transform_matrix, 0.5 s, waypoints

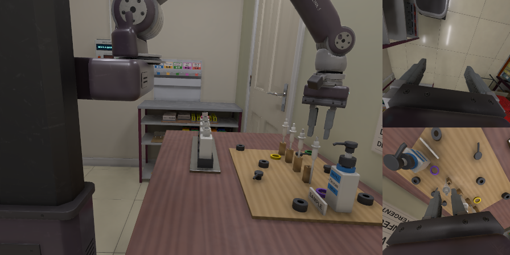R 36 -657 155, 0 0 -100, 58 81 0, 26. L 442 245 273, 0 0 -100, 0 100 0, 94. Base. Camera -554 -312 310, 97 -2 -25, -1 -100 4
right matrix: -0.812 0.583 -0.001 0.036 0.583 0.812 0.000 -0.657 0.000 -0.001 -1.000 0.155; gripper: 0.026
left matrix: -1.000 0.000 -0.002 0.442 0.000 1.000 0.001 0.245 0.002 0.001 -1.000 0.273; gripper: 0.094
base: 0.000 0.000 0.000

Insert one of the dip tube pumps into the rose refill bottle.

right matrix: -0.812 0.583 0.000 0.036 0.583 0.812 -0.002 -0.656 -0.001 -0.002 -1.000 0.133
